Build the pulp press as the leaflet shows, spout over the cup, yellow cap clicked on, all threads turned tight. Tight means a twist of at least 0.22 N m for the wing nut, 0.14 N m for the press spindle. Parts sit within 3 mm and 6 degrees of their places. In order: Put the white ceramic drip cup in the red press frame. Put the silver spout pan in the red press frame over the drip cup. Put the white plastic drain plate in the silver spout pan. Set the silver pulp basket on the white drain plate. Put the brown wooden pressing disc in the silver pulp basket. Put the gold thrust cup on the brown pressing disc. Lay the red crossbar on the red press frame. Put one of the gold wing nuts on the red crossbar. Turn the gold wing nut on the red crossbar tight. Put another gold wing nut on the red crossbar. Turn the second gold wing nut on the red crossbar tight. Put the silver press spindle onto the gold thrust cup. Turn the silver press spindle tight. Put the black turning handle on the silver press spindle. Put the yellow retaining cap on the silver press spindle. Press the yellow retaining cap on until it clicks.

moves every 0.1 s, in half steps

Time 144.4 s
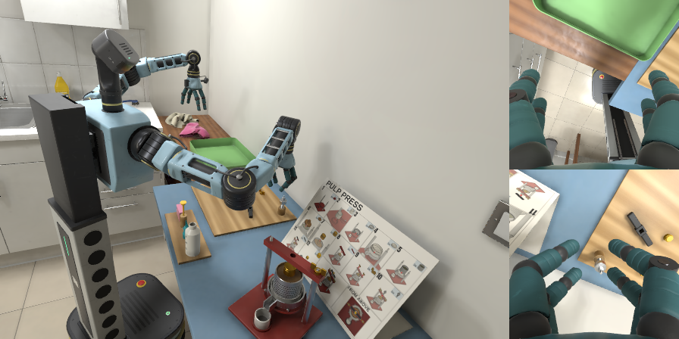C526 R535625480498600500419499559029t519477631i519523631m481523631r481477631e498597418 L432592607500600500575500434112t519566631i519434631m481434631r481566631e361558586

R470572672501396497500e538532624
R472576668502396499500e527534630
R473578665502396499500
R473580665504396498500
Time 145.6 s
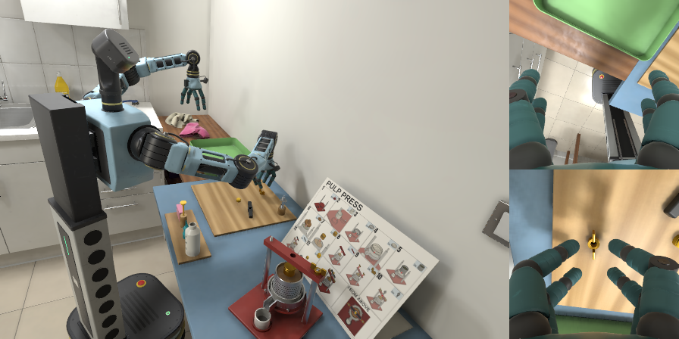C526 R525658538499600499420499441029t519477631i519523631m481523631r481477631e499609467 L432592607500600500575500434112t519566631i519434631m481434631r481566631e361558586

hold
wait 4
R501500497
hold
hold
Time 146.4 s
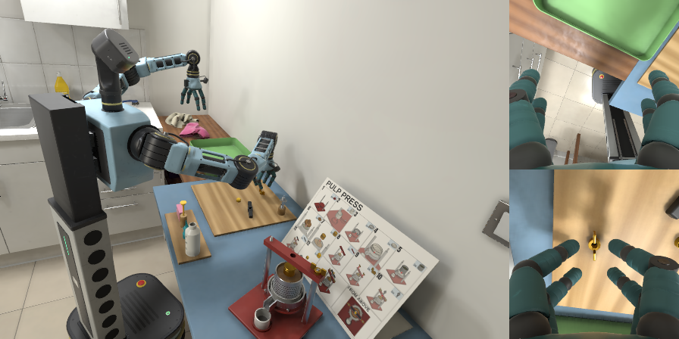C526 R525659538500600500419500441029t519477631i519523631m481523631r481477631e499609466 L432592607500600500575500434112t519566631i519434631m481434631r481566631e361558586

hold
R498516496t500502500i500499500m500498500r500501500
R498532496t500505500i500496500m500495500r500504500
R498548496
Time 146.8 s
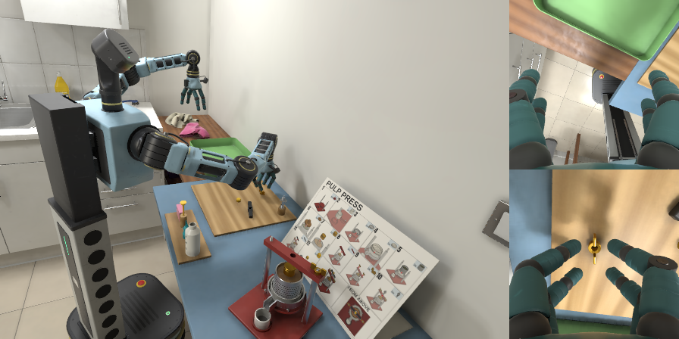C526 R525662538500600500419499441024t518480631i519521631m481521631r481479631e499610466 L432592607500600500575500434112t519566631i519434631m481434631r481566631e361558586

R498550496t500505500i500496500m500496500r500504500
R498538496t500505500i500496500m500496500r500504500
Rt500505500i500496500m500496500r500504500
Rt500505500i500496500m500496500r500504500
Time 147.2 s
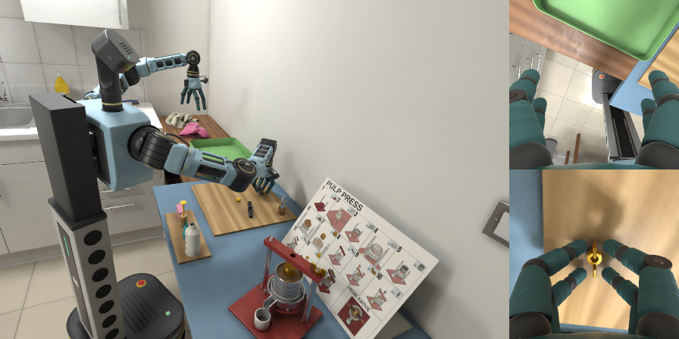C526 R526667538500600499419499441015t518485631i519517631m481517631r481483631e498612466 L432592607500600500575500434112t519566631i519434631m481434631r481566631e361558586

Rt500505500i500496500m500496500r500504500
Rt500505500i500496500m500496500r500504500
Rt500505500i500496500m500496500r500504500
Rt500505500i500496500m500496500r500504500
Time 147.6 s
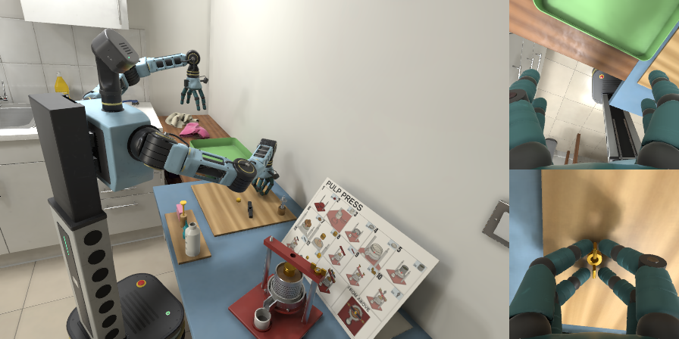C526 R525668538500600500419500441003t518492631i519512631m481512631r481488631e498612466 L432592607500600500575500434112t519566631i519434631m481434631r481566631e361558586

Rt500505500i500496500m500496500r500504500
Rt500501500i500499500m500496500r500504500
Ri500501500m500496500r500504500
Rt500502499i500498499m500499499r500501500
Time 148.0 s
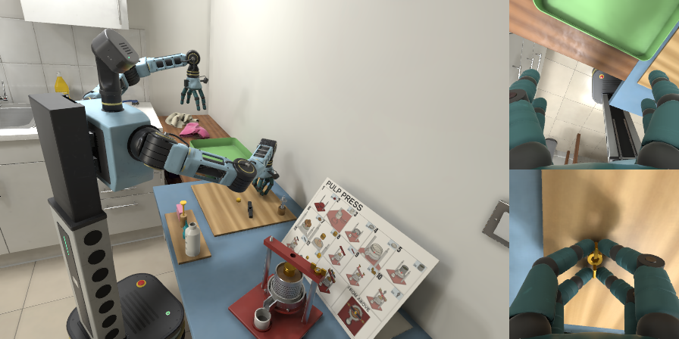C526 R525668538500600500419500441002t518493631i519512631m481509631r481491631e498612466 L432592607500600500575500434112t519566631i519434631m481434631r481566631e361558586

Rt500507497i500491497m500493497r500507497
Rt500512495i500483493m500486493r500514493
Rt500513493i500480490m500481490r500518490
R497498499
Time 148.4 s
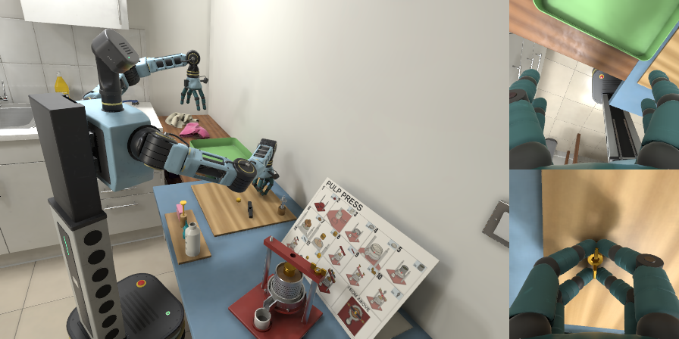C526 R525668538500600500419500441000t519496631i519510631m481508630r481493630e498612466 L432592607500600500575500434112t519566631i519434631m481434631r481566631e361558586

Rm500483491
Rt500512494r500516492
hold
R498484492502502499500
R498460479502506499500
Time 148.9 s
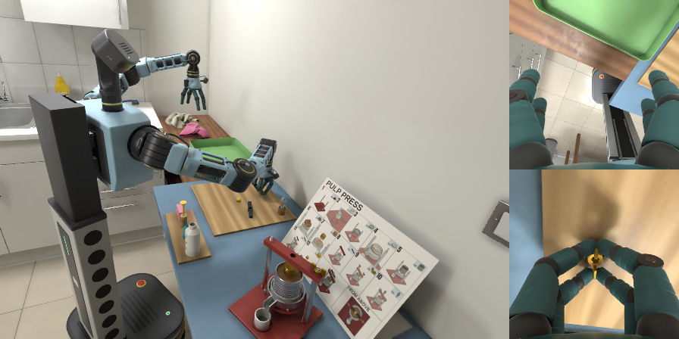C526 R525667538500600500419500441000t519496630i519510631m481508630r481493630e498612466 L432592607500600500575500434112t519566631i519434631m481434631r481566631e361558586

R498438443500512500500
R497426396500522500500
R496424354500528500500
R495426328500534500500
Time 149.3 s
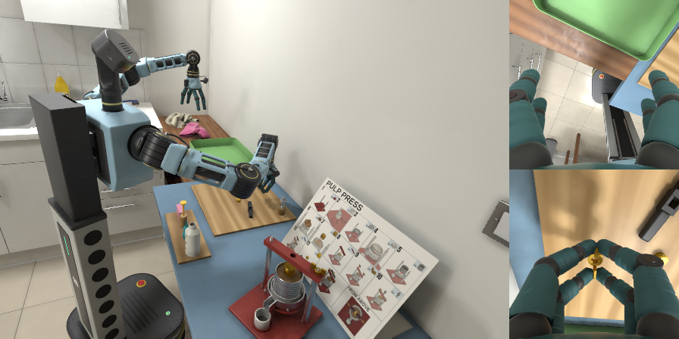C526 R525656523501600501413501450000t519496630i519510631m481508630r481493630e501610452 L432592607500600500575500434112t519566631i519434631m481434631r481566631e361558586

R494428318498536501500
R492430314496538502500
R494432313496538502500
R494432313497538504500
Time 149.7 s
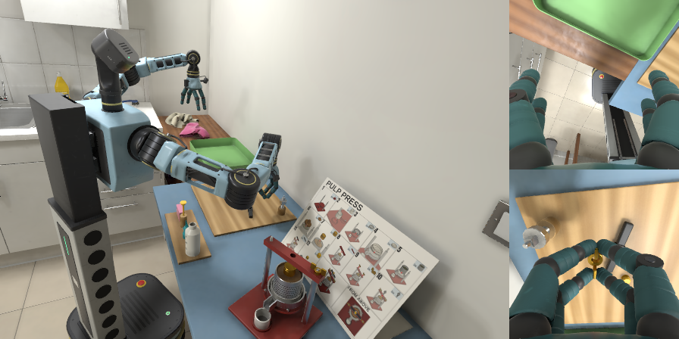C526 R525647498501600501406502466000t519496630i519510631m481508630r481493630e500601425 L432592607500600500575500434112t519566631i519434631m481434631r481566631e361558586

R494432313497538504500
R492430314497538504500
R492428314498538501500e389364381
R490428315498538501500e377378401
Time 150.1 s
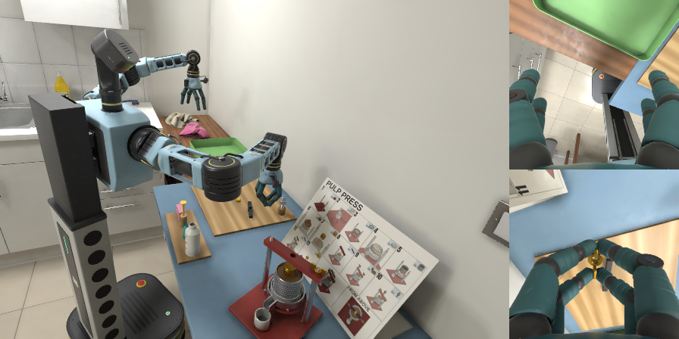C526 R525636466501600501401501488000t519496630i519510631m481508630r481493630e487581402 L432592607500600500575500434112t519566631i519434631m481434631r481566631e361558586

R492428314498540501500
R492430314499540503500
R493432311499540503500
R491432312499540503500
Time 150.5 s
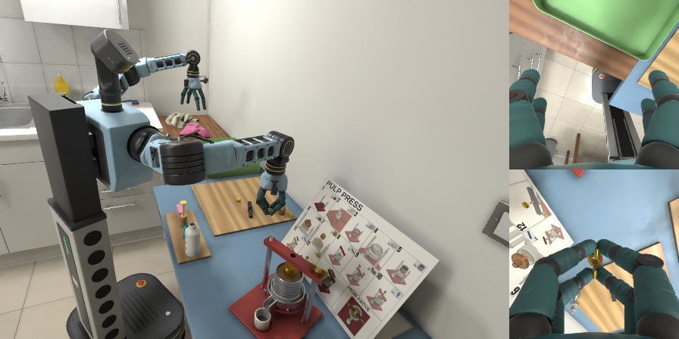C526 R525625438501600500400501509000t519496630i519510631m481508630r481493630e467567390 L432592607500600500575500434112t519566631i519434631m481434631r481566631e361558586

R492432314498538501500e398470470
R491434317498538501500e413482479
R492448336497534499500
R492474368498528501500
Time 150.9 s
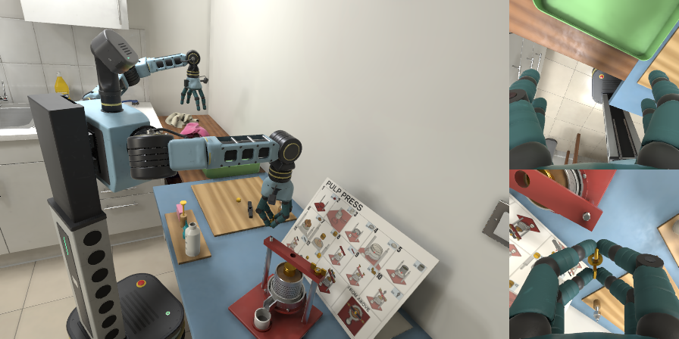C526 R524616411500600501404500528000t519496630i519510631m481508630r481493630e452563386 L432592607500600500575500434112t519566631i519434631m481434631r481566631e361558586

R495492409
R496502448498510501500
R497504477
hold
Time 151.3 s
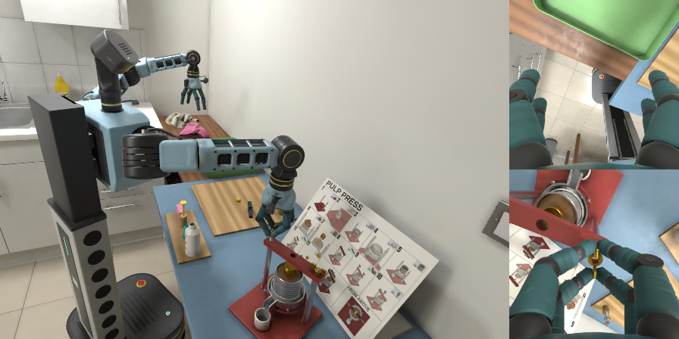C526 R524616402500600500406500533000t519496630i519510631m481508630r481493630e449563385 L432592607500600500575500434112t519566631i519434631m481434631r481566631e361558586

hold
R497500499
Rt500511495m500482491
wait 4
R496498500
hold
hold
R496498502
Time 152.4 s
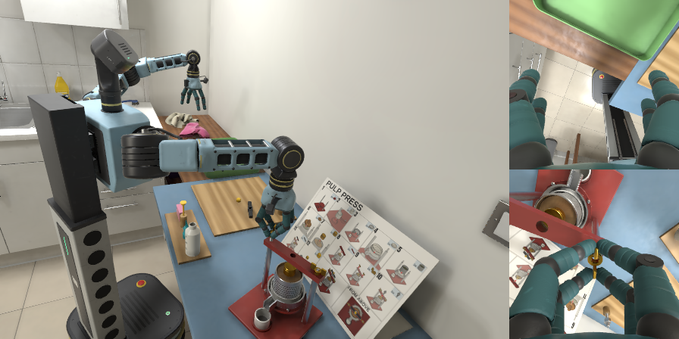C526 R524617402500600500406500533000t519495631i519510631m481507630r481493630e449563385 L432592607500600500575500434112t519566631i519434631m481434631r481566631e361558586

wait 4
R496500500
R496504500
R496508500
R496510500
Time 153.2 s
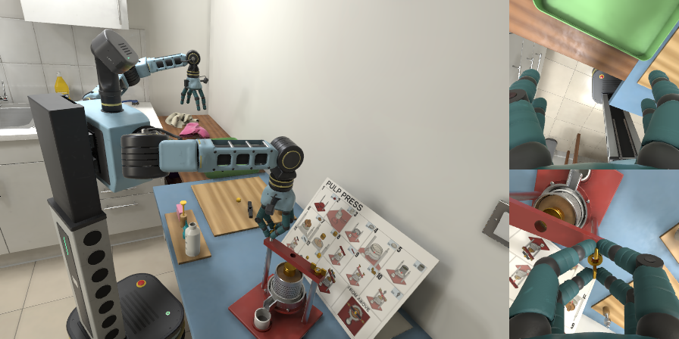C526 R524617402500600500406500533000t519495631i519510631m481507630r481493630e449563385 L432592607500600500575500434112t519566631i519434631m481434631r481566631e361558586

R496512500
R497512499
R497512499
R497512499
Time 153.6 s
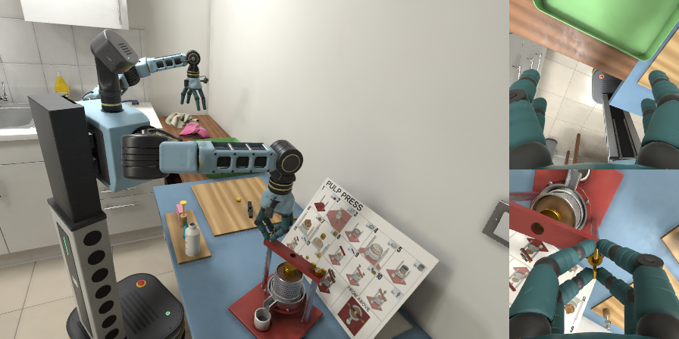C526 R524620402500600500406500533000t519495631i519510630m481507630r481493630e449563385 L432592607500600500575500434112t519566631i519434631m481434631r481566631e361558586

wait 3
R498500501
R498502501
R498504501
hold
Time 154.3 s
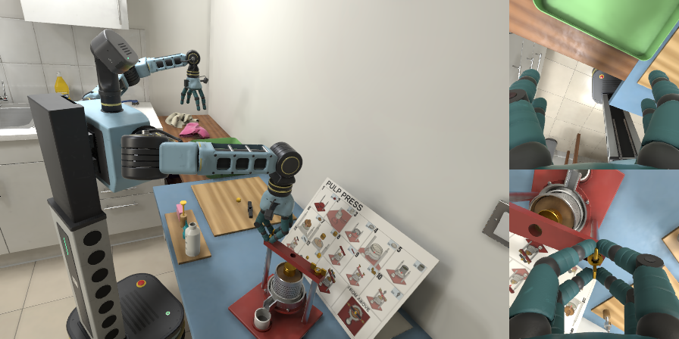C526 R524621402500600500406500533000t519495631i519510630m481507630r481493630e449563385 L432592607500600500575500434112t519566631i519434631m481434631r481566631e361558586

R498498501
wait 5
Rt500508497i500487494m500487494r500512494
Rt500502499i500496498m500496498r500504498
Rt500499500i500501500m500501500r500499500
Rt500497500i500503500m500503500r500497500
Rt500494500i500505500m500505500r500495500
Rt500480499i500519500m500519500r500480500
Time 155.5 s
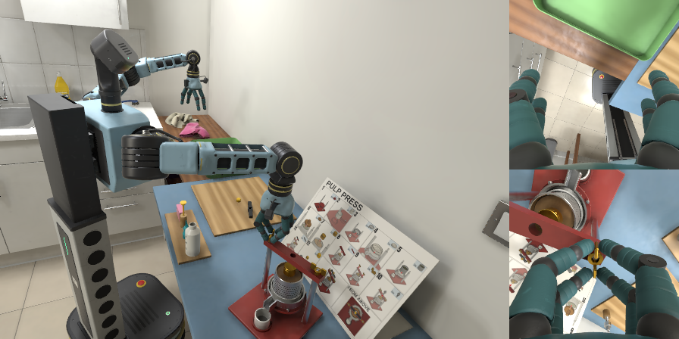C526 R524621402500600500406500533003t519493631i519513631m481510631r481490630e449563385 L432592607500600500575500434112t519566631i519434631m481434631r481566631e362558586

Rt500480500r500482501
Ri500511500m500513500r500487500
Ri500503500r500495500
hold
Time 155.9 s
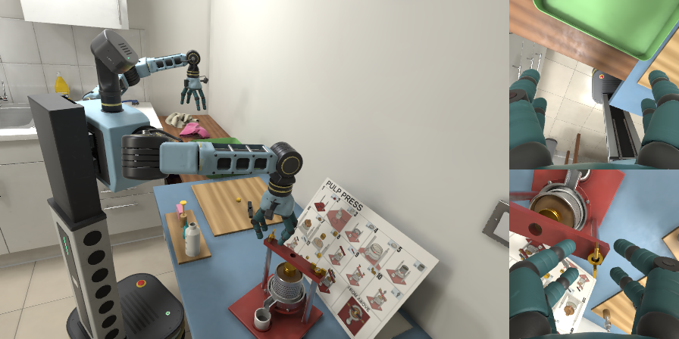C526 R524621402500600500406500533040t519472631i519528631m481528631r481473631e449563385 L432592607500600500575500434112t519566631i519434631m481434631r481566631e361558586

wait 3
R497498499504500498500
R497496499507500496500
R496494497513500494500
R495494498519500493500
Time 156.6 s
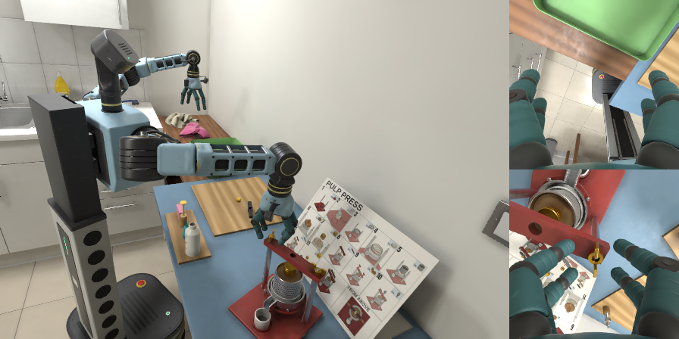C526 R524620402502600504406500533040t519472631i519528631m481528631r481473631e448564385 L432592607500600500575500434112t519566631i519434631m481434631r481566631e361558586

R492492497524500490500
R490492498528500488500
R487492497532500488500
R487490497534500487500
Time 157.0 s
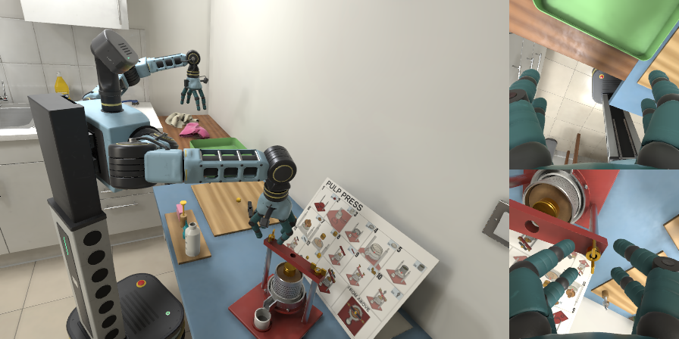C526 R523619402507598516406501533040t519472631i519528631m481528631r481473631e443567383 L432592607500600500575500434112t519566631i519434631m481434631r481566631e361558586

R487492496534500487500
R487490496532500488500
R487492497530500489500
R488492499527500491500
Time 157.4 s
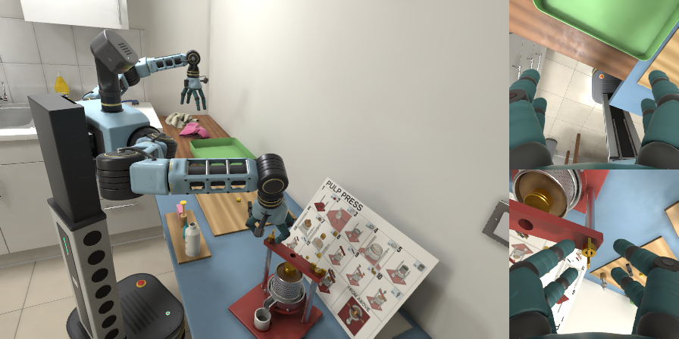C526 R521618402513593535406500534040t519472631i519528631m481528631r481473631e438572381 L432592607500600500575500434112t519566631i519434631m481434631r481566631e362558586

R491494500521500492500
R493496499515500495500
R489498501e489518496
R486498503e487516497
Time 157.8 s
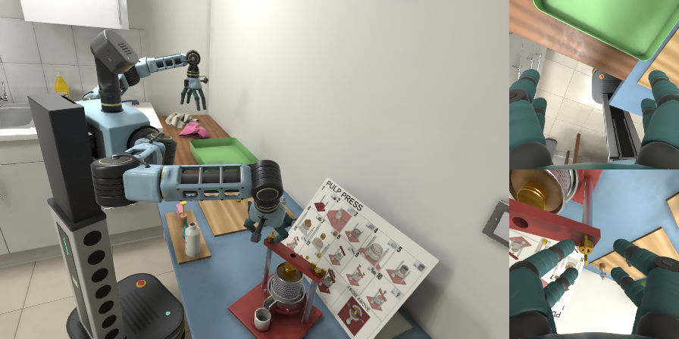C526 R520618402515589543406500534040t519472631i519528631m481528631r481473631e436576380 L432592607500600500575500434112t519566631i519434631m481434631r481566631e362558586

R484498504e487516497
R482498504e489524496
R483500506e491536496
R481500507e493550495
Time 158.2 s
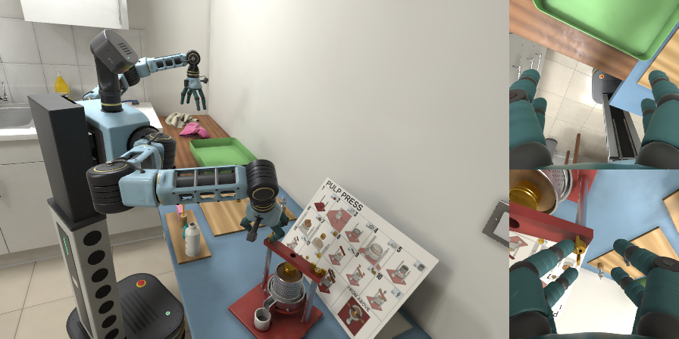C526 R518618403516589543406500534040t519472631i519528631m481528631r481473631e434579379 L432592607500600500575500434112t519566631i519434631m481434631r481566631e362558586

R483500506e496554496
R481498507e498556496
R481498507t500502500e500558500
R481498507500500500500t500503500e500554500
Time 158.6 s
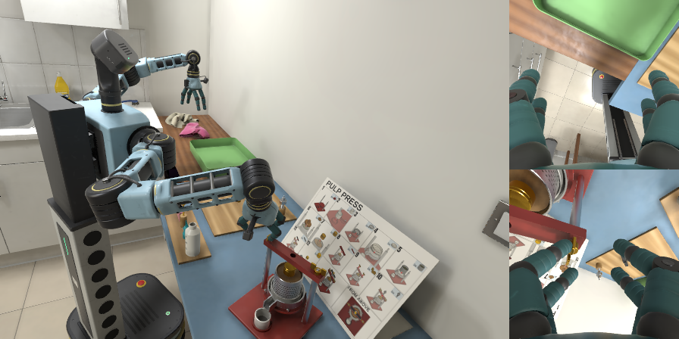C526 R516618404516589543406501534042t519469631i519528631m481528631r481473631e433588379 L432592607500600500575500434112t519566631i519434631m481434631r481566631e362558586

R482498509e501550502
R485500510t500505499e501540502
R486498512e504534503
R487500513t500505499e504530503
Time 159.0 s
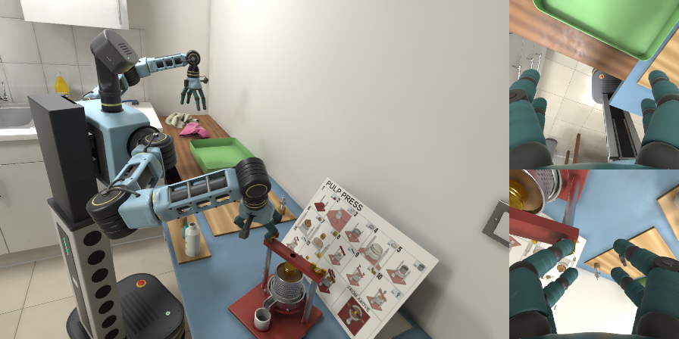C526 R514618405516589543406501534041t519471631i519528631m481528631r481473631e433594379 L432592607500600500575500434112t519566631i519434631m481434631r481566631e361558586

R490498516e505520502
R493498517e503512501
R496498518e503508501
R496498518t499503500
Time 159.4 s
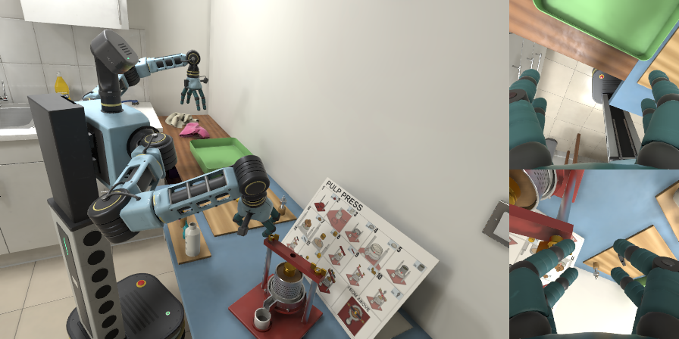C526 R513618408516589543406500534039t519473631i519528631m481528631r481473631e434597379 L432592607500600500575500434112t519566631i519434631m481434631r481566631e362558586

R497498517
R499498516
R504498516
R505500515t500499500
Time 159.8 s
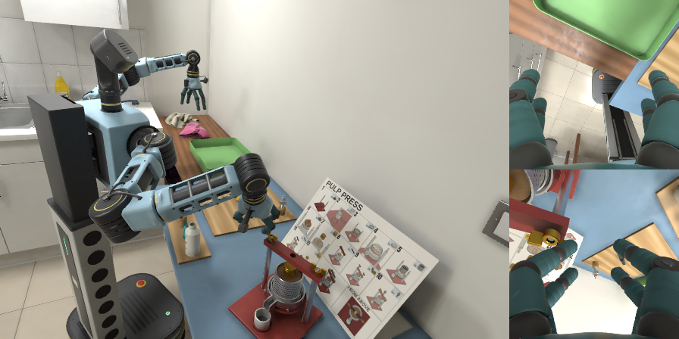C526 R513618410516589543406500534037t518475631i519528631m481528631r481473631e434597379 L432592607500600500575500434112t519566631i519434631m481434631r481566631e362558586

R507500514
R507500514t500498500
R509498513t500498500
R510498511t500497500
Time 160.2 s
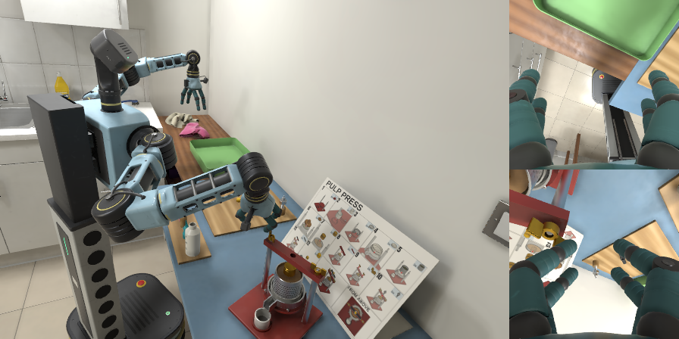C526 R515618412515589543406500534037t519474631i519528631m481528631r481473631e436597379 L432592607500600500575500434112t519566631i519434631m481434631r481566631e362558586

R513498507t500497501
R513500504t500497501
R515500504t499496501
R515500504
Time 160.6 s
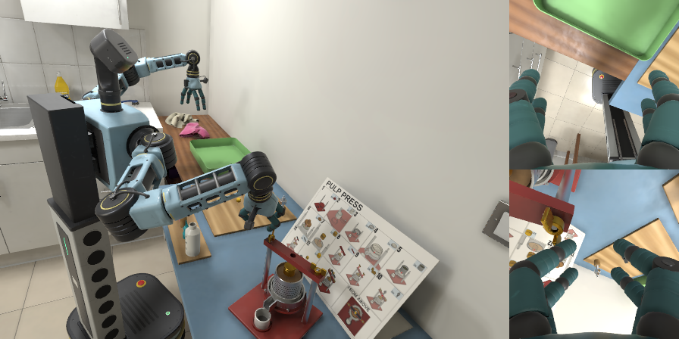C526 R517618413516589543406500534038t518474631i519528631m481528631r481473631e438596379 L432592607500600500575500434112t519566631i519434631m481434631r481566631e362558586

R515500499
R514500497
R514500493t500496500
R513500491
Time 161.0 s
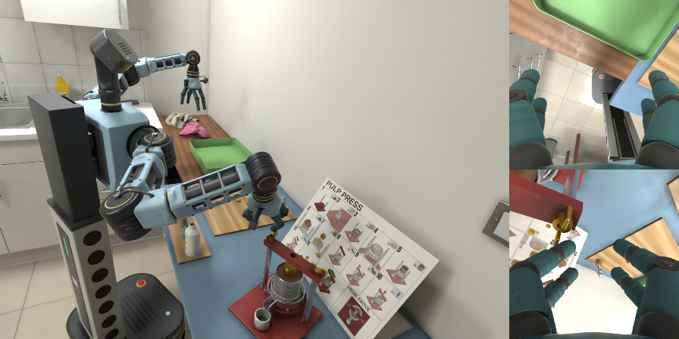C526 R520618413516589543406500534039t518473631i519528631m481528631r481473631e440596379 L432592607500600500575500434112t519566631i519434631m481434631r481566631e361558586

R513500489t501495500
R509500487t501496501
R508500485
R505500484
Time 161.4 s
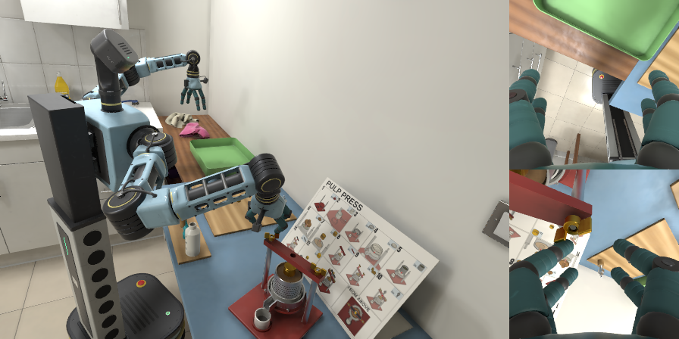C526 R521618411516589543406500534041t519471631i519528631m481528631r481473631e441595379 L432592607500600500575500434112t519566631i519434631m481434631r481566631e361558586

R504500485
R501500484
R500500482
R497500481t500499500
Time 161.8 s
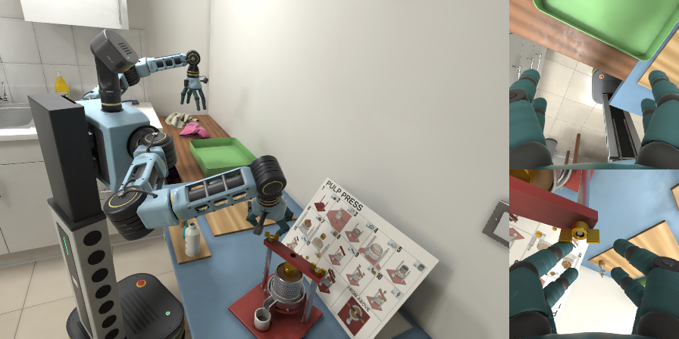C526 R522618409516589543406500533042t519470632i519528631m481528631r481473631e442595379 L432592607500600500575500434112t519566631i519434631m481434631r481566631e361558586

R496500482
R492500484t501500500e496506500
R492498484t501501499e496506500
R490498485e496506500
